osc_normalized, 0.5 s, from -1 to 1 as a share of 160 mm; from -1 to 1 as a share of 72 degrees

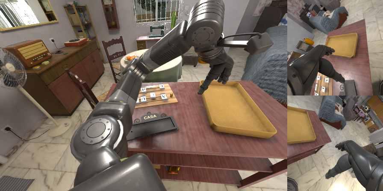R 463 -100 1186, -1 0 -100, 100 0 -1, 96, tips 15 -12 123, 21 106 124, 4 106 125, -13 107 122, -28 104 102. L 425 242 1106, 0 0 -100, -100 0 0, 96, tips 15 12 123, 21 -106 124, 4 -106 125, -13 -107 122, -28 -104 102. Base. Head 62 38. Camera 78 77 1339, 32 70 -64, 88 -47 -8

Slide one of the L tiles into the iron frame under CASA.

[0.000, 0.000, 0.000, 0.000, 0.000, 0.000, -1.00, 0.000, 0.000, 0.000, 0.000, 0.000, 0.000, 0.000, 0.000, 0.000, 0.000, 0.000, 0.000, 0.000, 0.000, 0.000, 0.000, 0.000, 0.000, 0.000, 0.000, 0.000, -0.49, 0.000, 0.000, 0.000, -0.036, 0.000, 0.000, 0.014, 0.392, -0.305, 0.013, 0.418, -0.298, 0.046, 0.409, -0.166, 0.000, 0.000, 0.000, 0.000, 0.000]
